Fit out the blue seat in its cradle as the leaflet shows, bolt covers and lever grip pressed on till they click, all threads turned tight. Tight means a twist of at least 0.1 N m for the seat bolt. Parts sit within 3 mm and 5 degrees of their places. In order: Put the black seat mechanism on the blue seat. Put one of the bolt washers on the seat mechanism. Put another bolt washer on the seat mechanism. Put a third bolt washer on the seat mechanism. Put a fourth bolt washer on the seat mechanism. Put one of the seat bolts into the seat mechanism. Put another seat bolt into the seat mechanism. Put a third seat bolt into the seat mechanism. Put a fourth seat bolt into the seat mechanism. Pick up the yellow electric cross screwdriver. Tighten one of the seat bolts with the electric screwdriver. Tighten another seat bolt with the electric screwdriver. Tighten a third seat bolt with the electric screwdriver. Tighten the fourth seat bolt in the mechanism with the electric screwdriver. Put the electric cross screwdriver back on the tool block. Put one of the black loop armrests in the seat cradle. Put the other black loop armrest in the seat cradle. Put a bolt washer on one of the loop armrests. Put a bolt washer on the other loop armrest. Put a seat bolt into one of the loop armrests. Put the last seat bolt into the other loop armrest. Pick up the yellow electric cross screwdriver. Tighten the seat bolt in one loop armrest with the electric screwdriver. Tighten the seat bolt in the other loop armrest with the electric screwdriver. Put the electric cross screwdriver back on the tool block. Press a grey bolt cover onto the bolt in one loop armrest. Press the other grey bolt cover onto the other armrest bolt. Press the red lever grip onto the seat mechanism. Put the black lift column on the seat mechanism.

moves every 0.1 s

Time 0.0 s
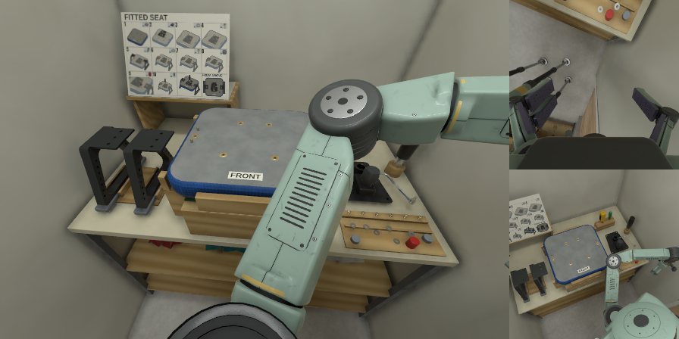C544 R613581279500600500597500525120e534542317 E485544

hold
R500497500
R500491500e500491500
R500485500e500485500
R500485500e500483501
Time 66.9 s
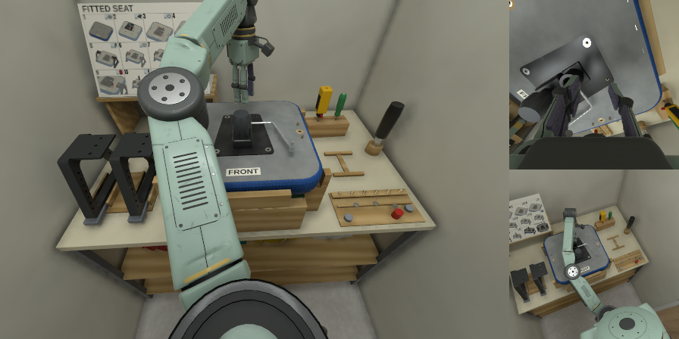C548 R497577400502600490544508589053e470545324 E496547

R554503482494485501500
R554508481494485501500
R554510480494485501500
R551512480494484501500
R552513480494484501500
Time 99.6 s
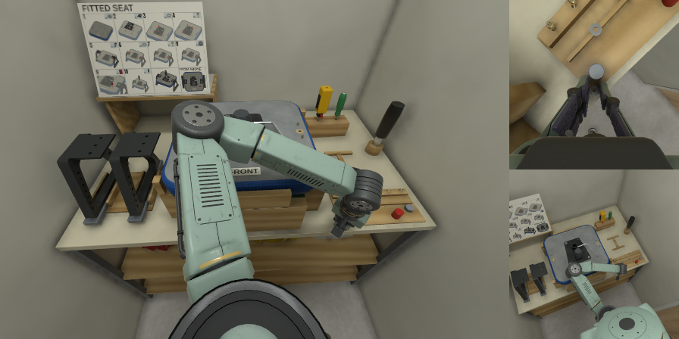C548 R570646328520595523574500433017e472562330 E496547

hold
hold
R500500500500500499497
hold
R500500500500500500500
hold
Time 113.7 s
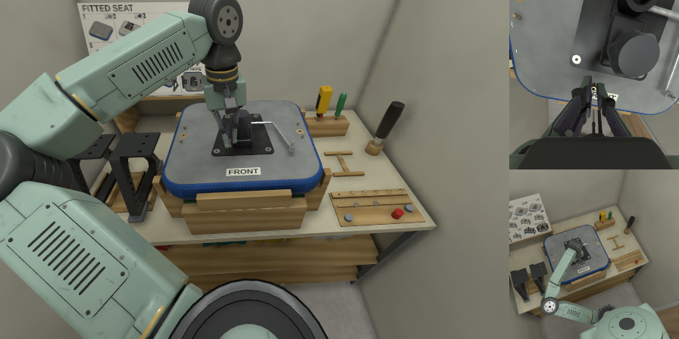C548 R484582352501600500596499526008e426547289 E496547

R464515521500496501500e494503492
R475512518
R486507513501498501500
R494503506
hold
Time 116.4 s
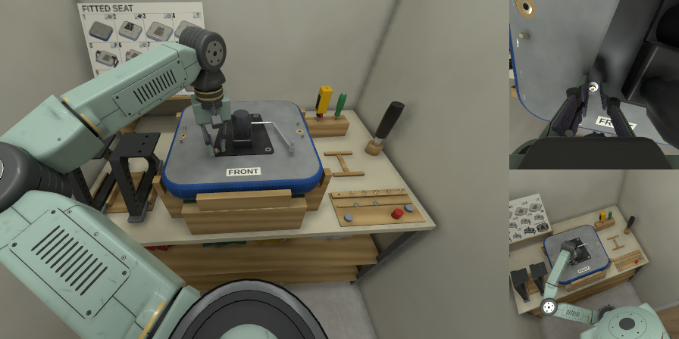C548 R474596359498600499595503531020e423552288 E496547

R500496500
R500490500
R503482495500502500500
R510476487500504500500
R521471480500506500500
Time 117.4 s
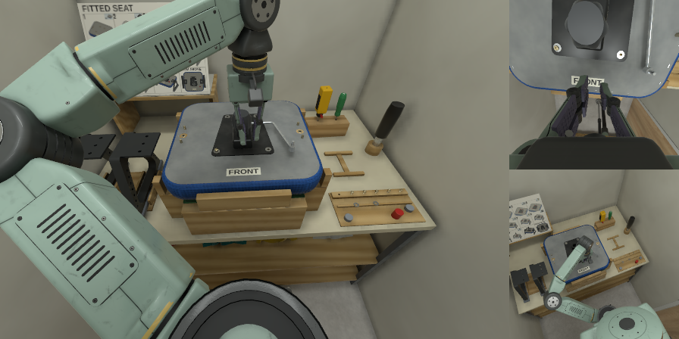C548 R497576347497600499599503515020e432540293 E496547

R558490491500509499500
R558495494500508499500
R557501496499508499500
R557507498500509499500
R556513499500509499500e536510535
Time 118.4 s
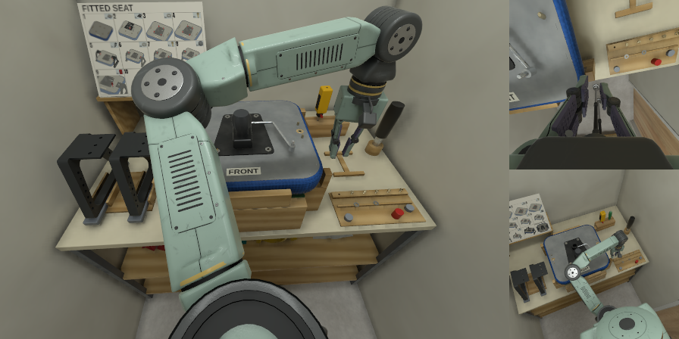C548 R556588346498600498598501483020e469542323 E496547

R541541508501509499500
R538544509501509499500
R535547510501509498500
R532549511501508498500
R529551512501508499500
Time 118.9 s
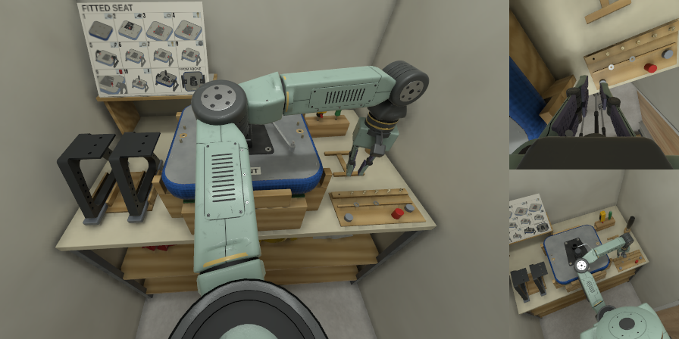C548 R575611350499600499595500468020e485553331 E496547

R527552512500509499500
R523550511500509499500
R519547511501508499500
R514538510501506499500
R509528507501504499500
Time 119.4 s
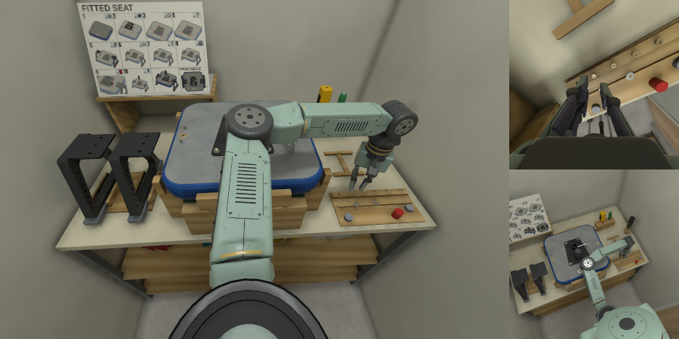C548 R585632355499600499590500456020e497567335 E496547

R505516505
hold
hold
hold
hold
hold
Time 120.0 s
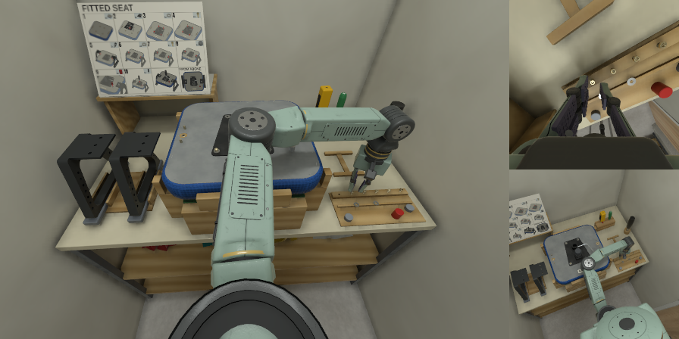C548 R586636356500600500589500455020e498569335 E496547

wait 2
R500506501
R499512501500501500500
R499515501
R499513500
R500508500
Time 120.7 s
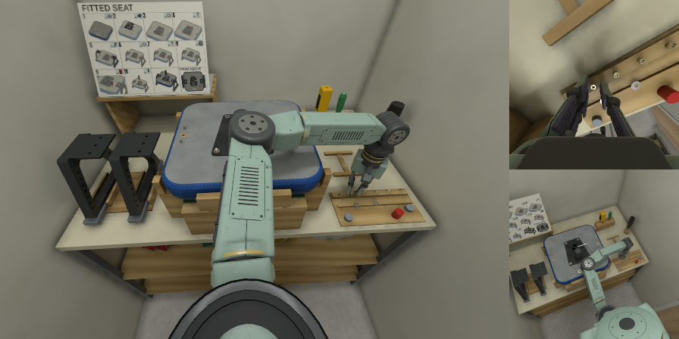C548 R586641356500600500589500454020e498571335 E496547

hold
hold
R500500500500500500488
hold
hold
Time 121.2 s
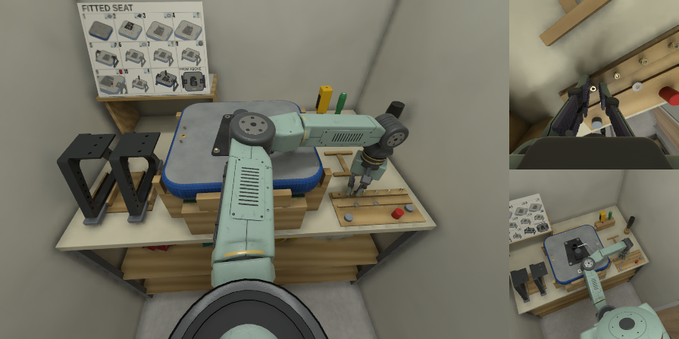C548 R586642356500600500589500454016e498572335 E496547

hold
hold
hold
R500494500500500500497
R500487501
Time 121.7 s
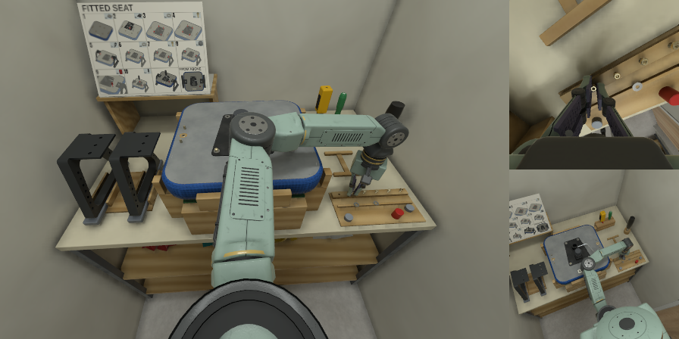C548 R586642356500600500589500454008e498572335 E496547

R497477503500499500500
R493470504500498501500
R488460507500497500500
R483453508500497500500
R477451509500496500500
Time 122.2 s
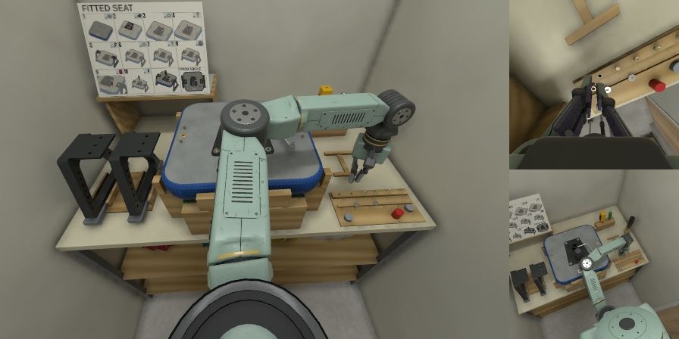C548 R581625359500600500590500457007e494563334 E496547

R474452509500496501500
R472455509499496501500
R469456508499496500500
R466459507500496500500
R463462506500496500500
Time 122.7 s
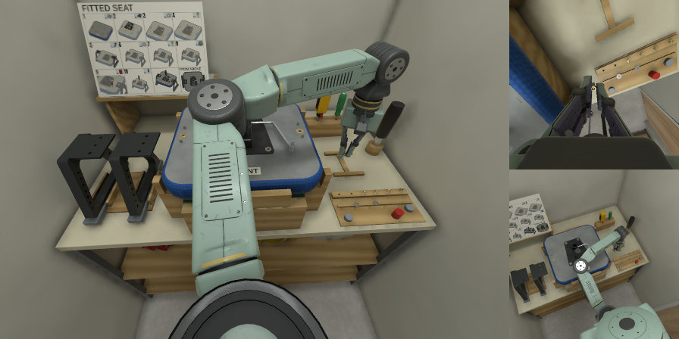C548 R566601363500600500593500464007e483552330 E496547

R461465506500496500500
R458467505500496501500
R456470504500497501500
R454473503499497501500
R451479502499496500500e467490482
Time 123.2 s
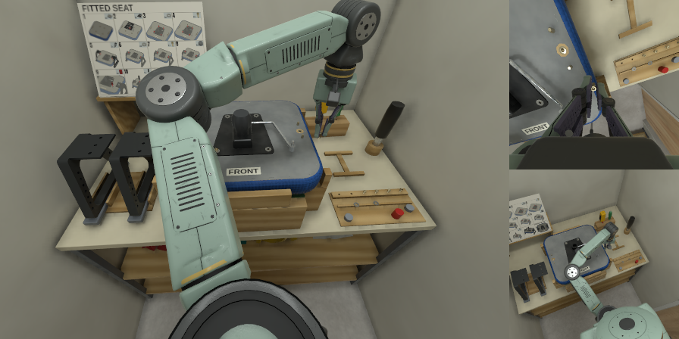C548 R547586365500600500595500469007e467545323 E496547

R448483501500496500500e464491479
R447490498500496500500
R449498496499496501500
R454509493499496501500
R463516492500497500500
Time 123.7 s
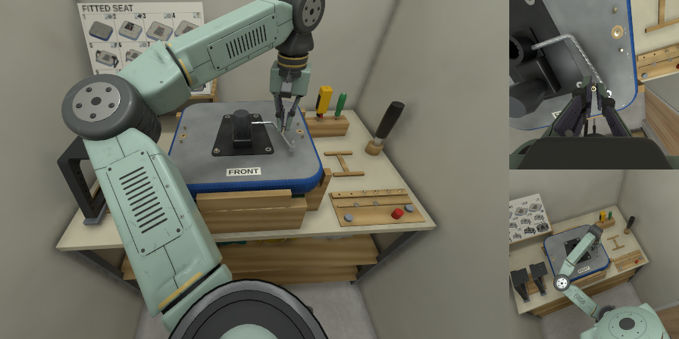C548 R518581364500600500597500477007e448544312 E496547

R475516493500498500500
R486512495
R495507497
R499503499
hold
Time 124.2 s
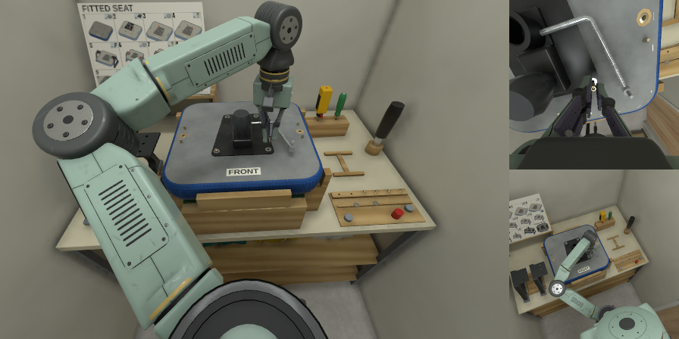C548 R511587362500600500598500479007e442547308 E496547

hold
R500504499500500501500
R499508497
R499511497501500501500
R499511498
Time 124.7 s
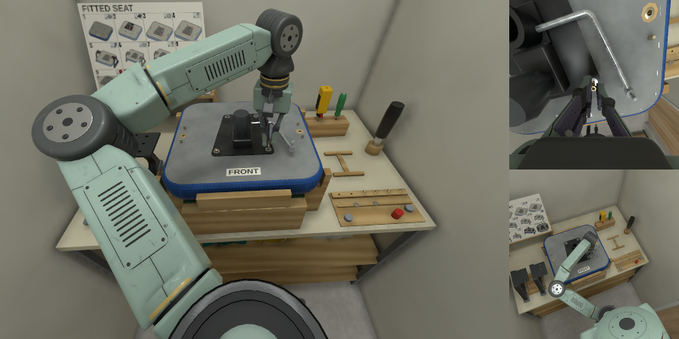C548 R511590361499600501598501479007e441548308 E496547

R500510499
R500508500
R500507500
R501507500
R501507500
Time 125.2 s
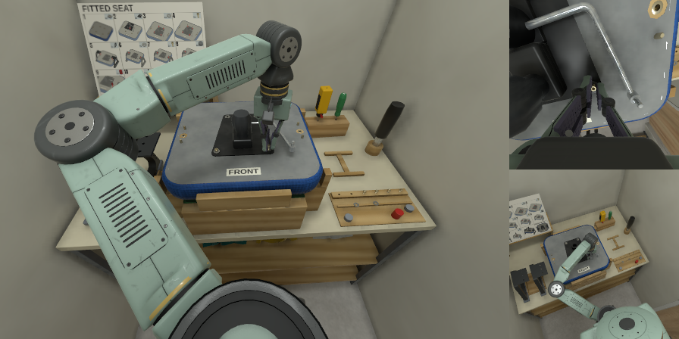C548 R511594361499600501598501479007e440550308 E496547

R501506501
R500504500
hold
hold
R500501500500500500513
hold
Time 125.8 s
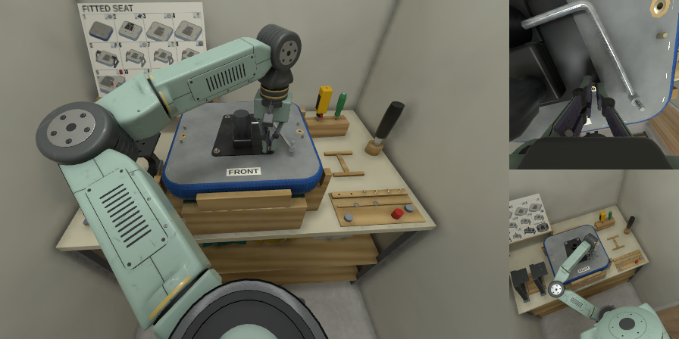C548 R511595361499600501598501479007e440551308 E496547

hold
hold
hold
R500500500
R500496500
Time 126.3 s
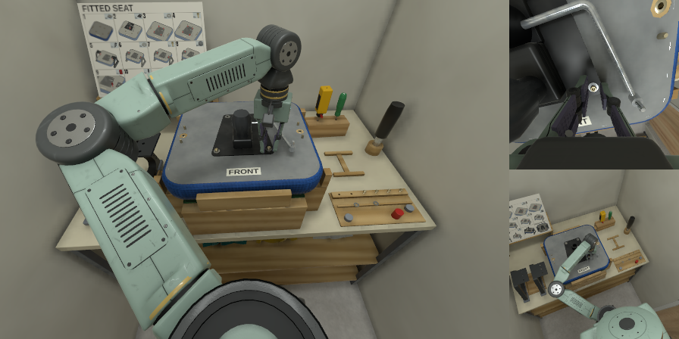C548 R511595361499600501598501479020e440551308 E496547

R500490500
R504481503500501500500
R510472509500502500500
R522469514500504500500
R536472515500505500500
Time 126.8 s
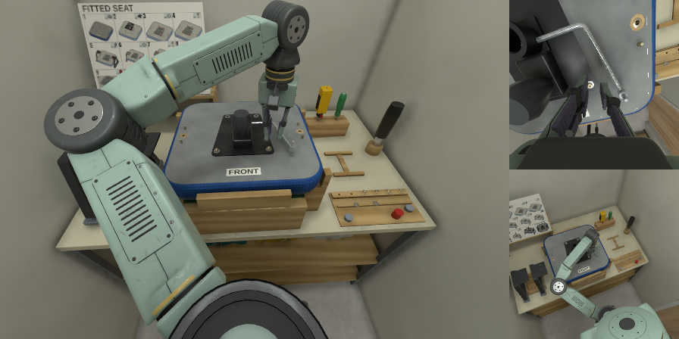C548 R515585364499600501597501476020e446546311 E496547

R548480512500506500500
R556491508500507500500
R556505504500506500500
R555515501500506500500
R554523499500506500500e538505517
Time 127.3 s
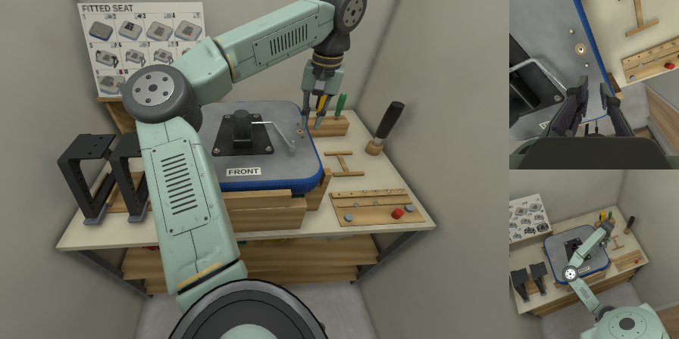C548 R542582368499600500594501466020e468544323 E496547

R552528497501506500500
R549532495501506499500
R546536493500506499500
R544539493500506499500
R541540493500506499500
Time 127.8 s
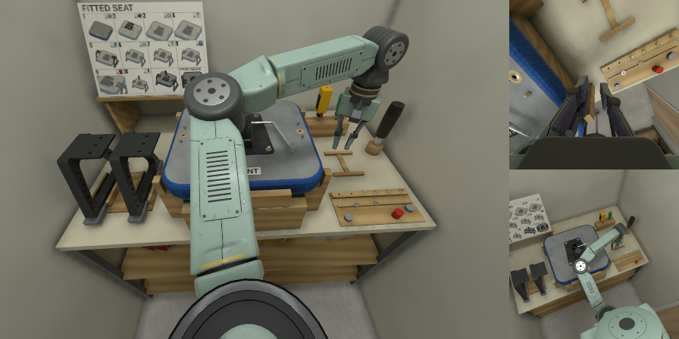C548 R567599365499600500590501456020e485551330 E496547

R539542492500506499500
R538544491500507499500
R536544491501506499500
R535545490501506499500
R533546490500506500500
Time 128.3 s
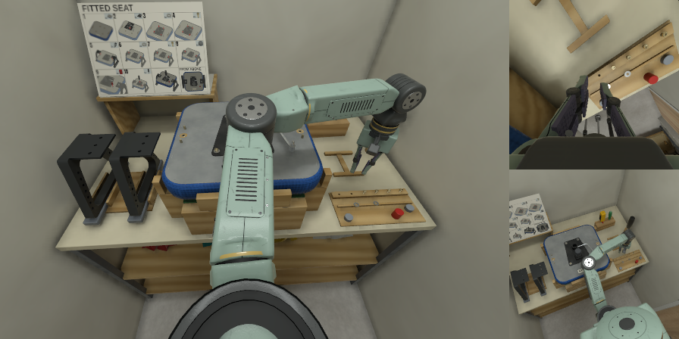C548 R584619361499600500585501447020e500562334 E496547

R529542491500506500500
R523535493500505499500
R515523496
R509513497500501499500
hold
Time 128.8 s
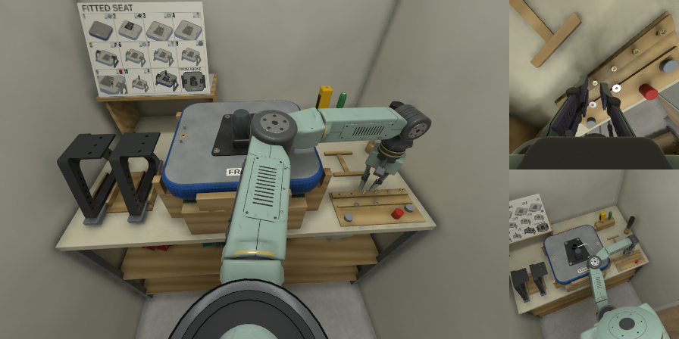C548 R596637357500600500580500440020e509570335 E496547

hold
R499500500
hold
hold
R500505500
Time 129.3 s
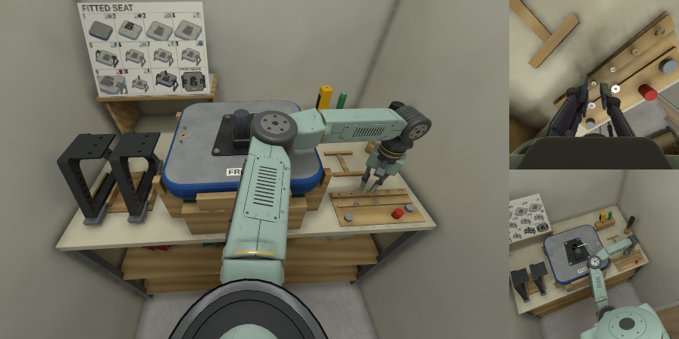C548 R597637357500600500580500440020e509570335 E496547

R500511500
R500514500500501500500
R500512500
R500507500
hold
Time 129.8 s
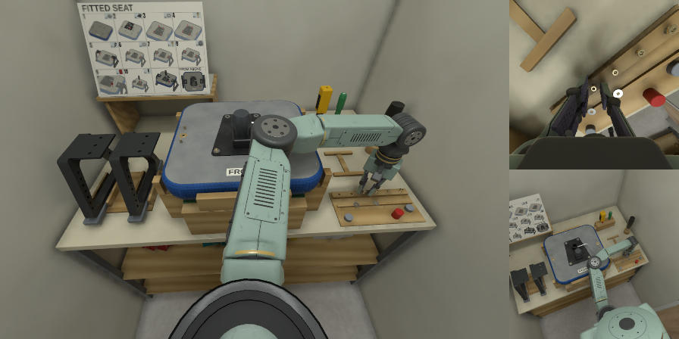C548 R597642357500600500580500440020e509573335 E496547

hold
R500500500501500500488
hold
hold
hold
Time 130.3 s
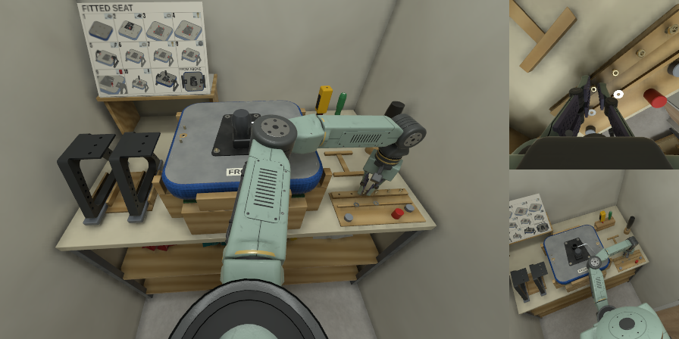C548 R597643357500600501580500439010e509573335 E496547

hold
hold
hold
R500500500499500500497
hold
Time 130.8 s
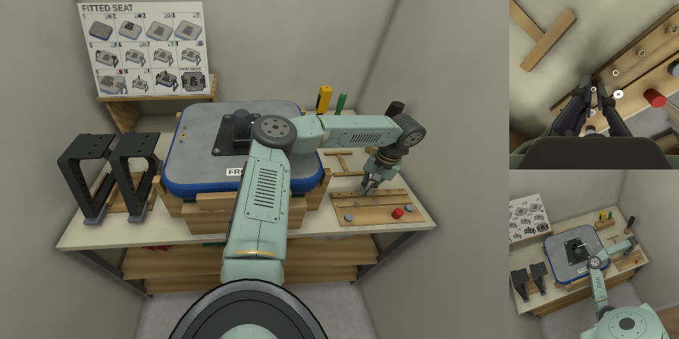C548 R597643357500600500580500440008e509573335 E496547

hold
hold
hold
R500493500
R499485501501499500500
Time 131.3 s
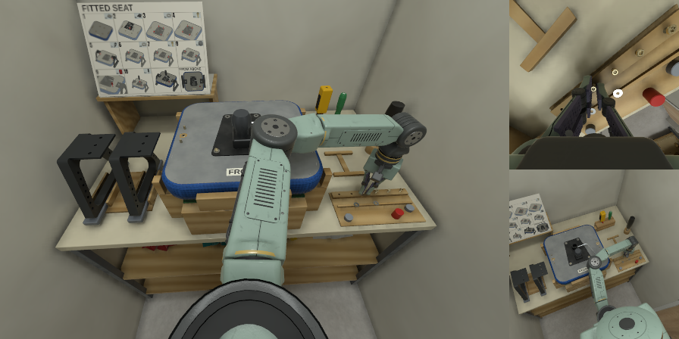C548 R597642357500600500580500439007e509573335 E496547

R495473504501497500500
R490465508500494500500
R484456512499492500500
R479452516500490500500
R473450518500489500500
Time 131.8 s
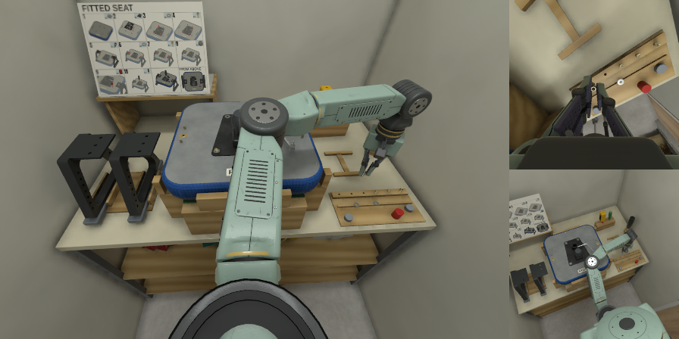C548 R589620363500600501587500451007e504563334 E496547

R469454518500490501500
R466456519500490501500
R464459519500490500500
R460462521499489500500
R457465522499489500500
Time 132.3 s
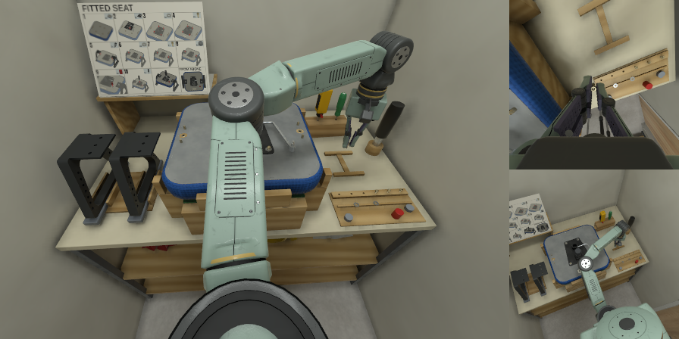C548 R570599373500600500595500468007e493552332 E496547

R454468521500490500500
R454471521500490501500
R450474522500489501500
R450477522500489500500
R448480521500489500500
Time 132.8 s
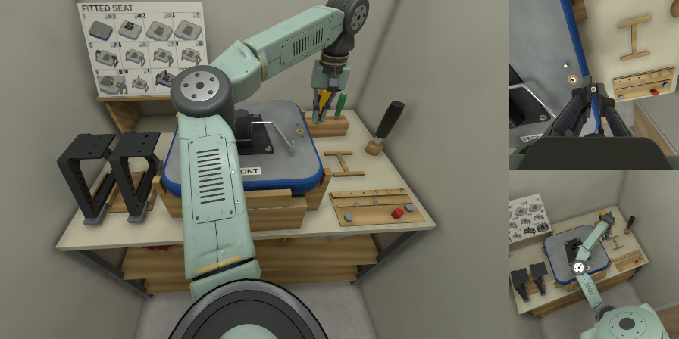C548 R546585384501600500599499486007e480546328 E496547

R448482521500490501500
R447485520500490501500
R445488521500489501500
R443491520500489500500
R444494520500490500500
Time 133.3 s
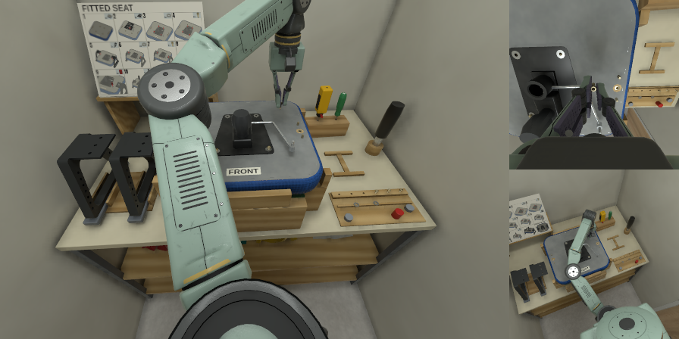C548 R518578394500600500600500504007e470544324 E496547

R445497518501490500500
R443501518500489501500
R442506516500489501500
R444510514500490501500
R447515512501490500500
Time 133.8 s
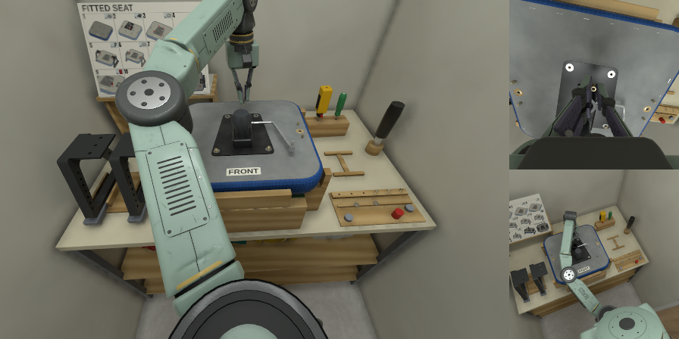C548 R489581402500600500597500523007e462546321 E496547

R455517508501491500500
R468516504500493501500
R482512502500496501500
R493507501
hold
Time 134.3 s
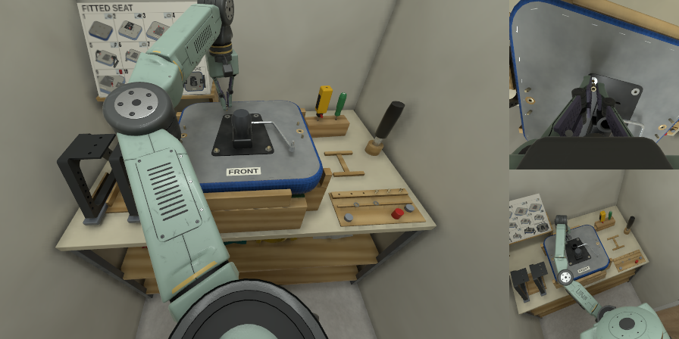C548 R477587404500600500595500531007e456549320 E496547

R500500500
hold
R500500500
R500504499501500500500
R500508498502500499500
R500511498
R500510498501500499500
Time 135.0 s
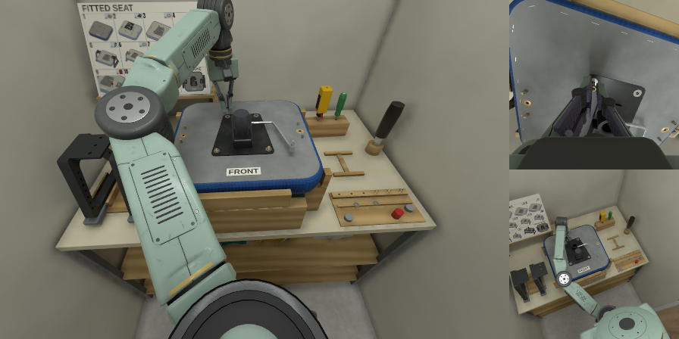C548 R477589404500600502595499531007e453550318 E496547

R500509499
R500508499
R500508500
R500507500
R500507500
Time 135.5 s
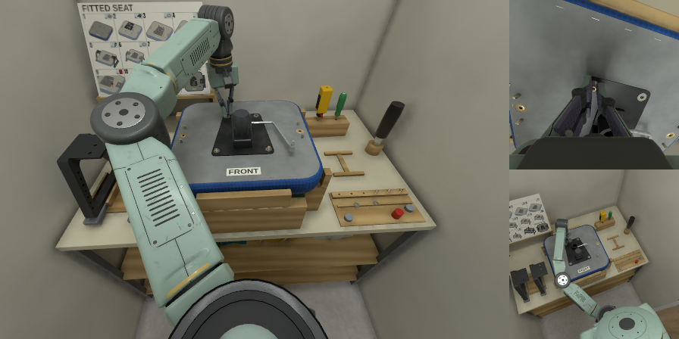C548 R477594403501600502595499531007e451552318 E496547

R500506500
R500504500
hold
hold
hold
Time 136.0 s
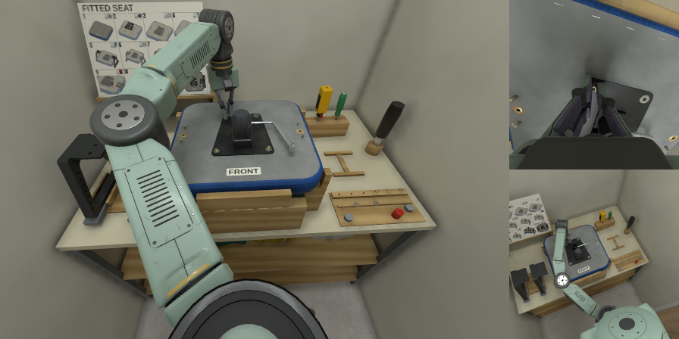C548 R477595403500600502595499531007e451553318 E496547

R500500500500500500513
hold
hold
R500500500
R500499500
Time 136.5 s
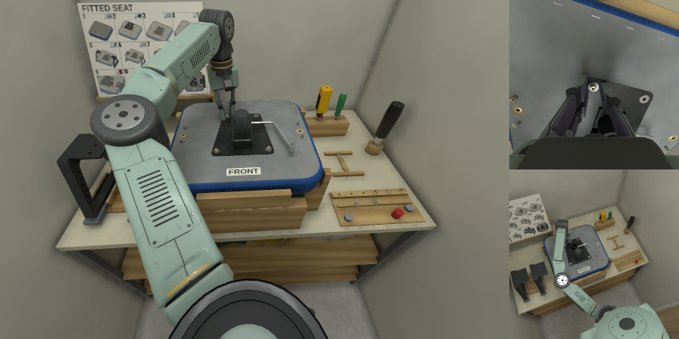C548 R477595403500600502595499531020e451553318 E496547

R500494500
R501486500
R505474498500502500500
R512465496500505500500
R526464491500507500500
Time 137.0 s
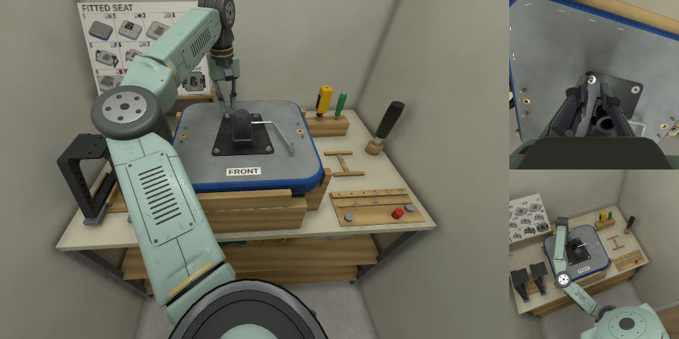C548 R478588403501600502596499529020e453549318 E496547

R540468486500508500500
R549478483500508501500
R553486482500507501500e513487502
R555494481499507500500e513491503
R556499480499508500500
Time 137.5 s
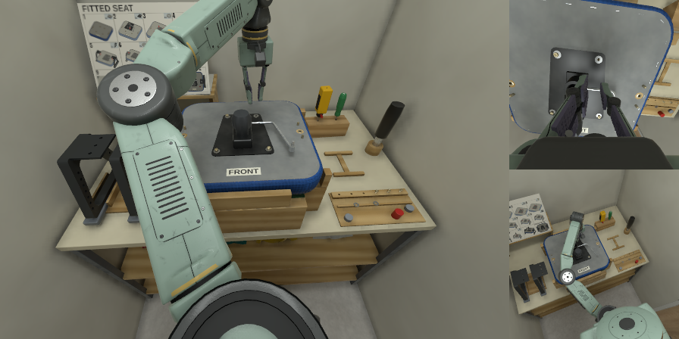C548 R500576395500600503599500516020e460542318 E496547

R555504481499508500500
R556507481500508500500
R555511481500508499500
R554513481499508499500
R553516482499508499500
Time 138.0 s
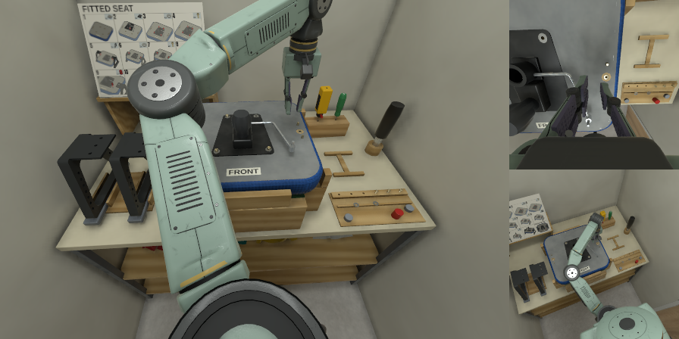C548 R529579385500600502600500502020e469542323 E496547

R554518482499508500500
R552520482500508500500
R551522482500508500500
R549525483500508500500
R549527483500508500500
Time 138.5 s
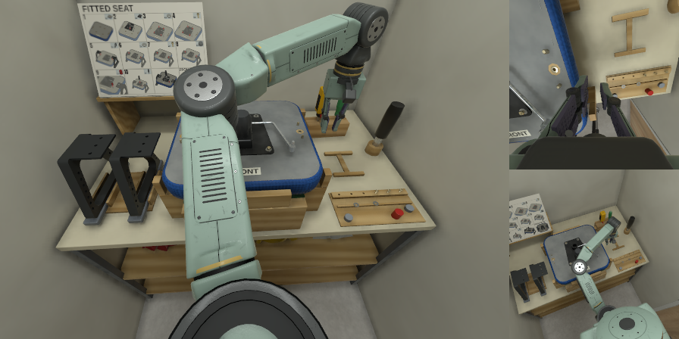C548 R558590375500600501599501487020e482547328 E496547

R549530483500508499500
R547531483499508499500
R546534484499508500500
R544535485500508500500
R543538485500508499500
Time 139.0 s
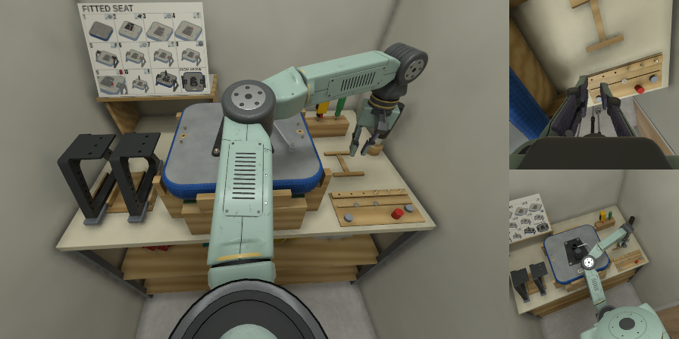C548 R582607366499600500596501472020e499555333 E496547

R540539486500508499500
R540543486500508500500
R538543487501508500500
R533540489500507499500
R528539490500507499500
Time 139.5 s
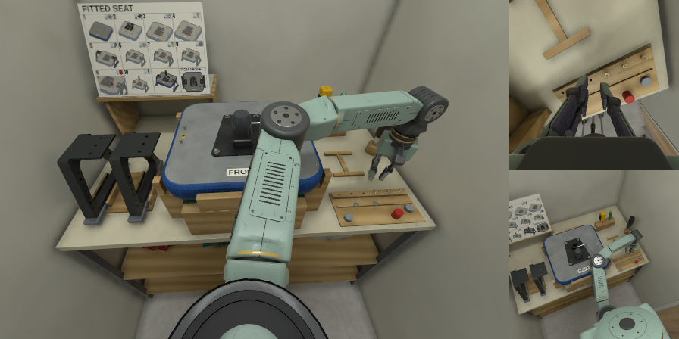C548 R602628359500600500591500459020e516566333 E496547

R520530494500505499500
R512519496500503500500
R505508499
hold
R500500500
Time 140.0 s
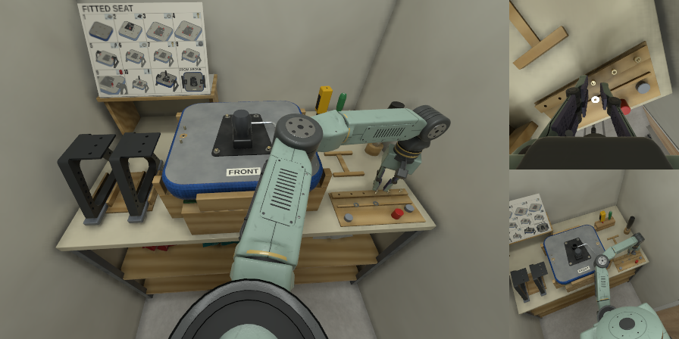C548 R608637358500600500589500455020e521571332 E496547

hold
R500501500
R500506500
R499511501500501499500
R500513500
R500512500
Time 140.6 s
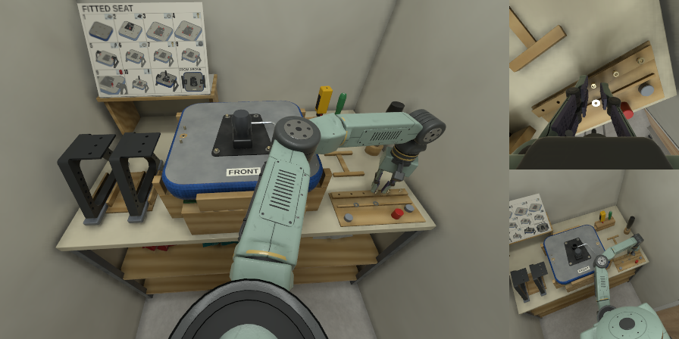C548 R608641358501600500589499454020e521573333 E496547

R500508500
hold
hold
R500499500501500500487
hold
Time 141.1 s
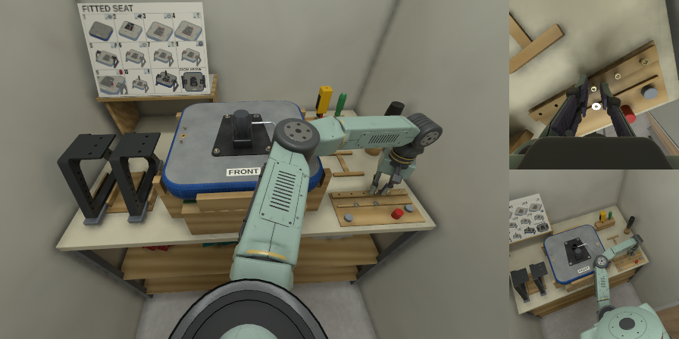C548 R608643358501600500589499454020e521574333 E496547

hold
hold
hold
hold
hold
hold
